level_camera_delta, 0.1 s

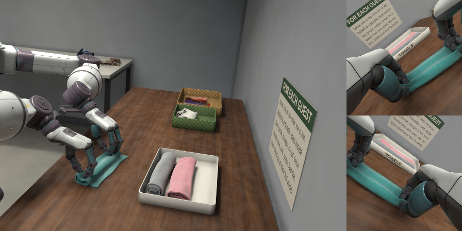R -253 570 974, 20 98 -7, 96 -21 -20, 3, tips 22 46 152, 30 69 154, 6 71 154. L -201 571 1147, 20 98 -6, -91 21 36, 2, tips 22 -47 152, 29 -69 154, 6 -70 153. Base. Camera 1402, 3 33 94, 100 -9 0

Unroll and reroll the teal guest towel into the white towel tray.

R501501499500500500497t500510497i499493497m501497499 L501502501500500500498t501491498i500508498m500501500 B500500500
